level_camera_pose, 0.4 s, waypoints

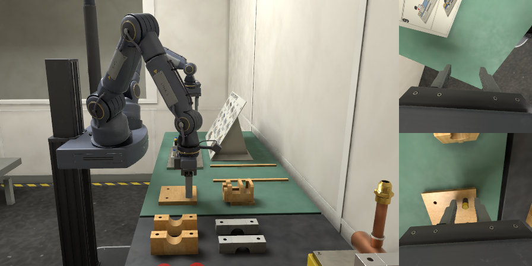R -34 412 919, 0 100 0, 4 0 -100, 37. L -50 287 1750, 1 100 0, -91 0 -41, 60. Base. Camera 449, 0 24 97, 100 0 0
R492603480500600500504500400037 L488572688501600500409500459060 B500500500

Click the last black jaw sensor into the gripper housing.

R491604480501600500504500400000
